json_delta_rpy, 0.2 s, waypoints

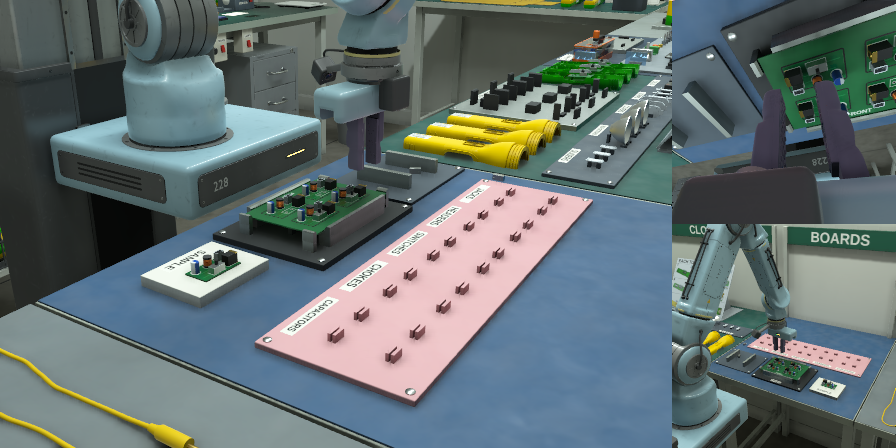R 436 -64 74, 0 0 -100, -13 -99 0, 21. Base. Camera 840 -764 319, -50 78 -38, 84 54 0

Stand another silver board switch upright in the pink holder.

{"arm": {"position": {"x": 19.6, "y": 46.2, "z": -5.0}, "rotation": {"roll": 0.0, "pitch": 0.0, "yaw": -17.5}}}
